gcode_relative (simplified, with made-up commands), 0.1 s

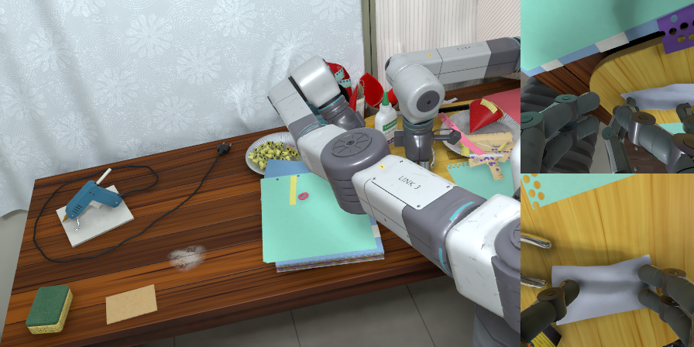R 441 -222 50, 5 -9 -99, -49 86 -10, 51, tips 0 -33 145, 12 35 146, -12 35 146. L 499 -151 99, -59 5 -81, 10 -99 -13, 13, tips 0 16 146, 12 -15 146, -12 -15 146. Camera 24 723 917, 53 -58 -62, -80 -58 -14

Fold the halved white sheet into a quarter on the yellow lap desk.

T1 G91 G1 X0.0 Y0.0 Z0.0 A0.0 B0.0 C0.0 S41.3
T1 M100 (index) 0.0 -1.1 0.0
T2 G91 G1 X0.0 Y0.0 Z0.0 A0.0 B0.0 C0.0 S14.0
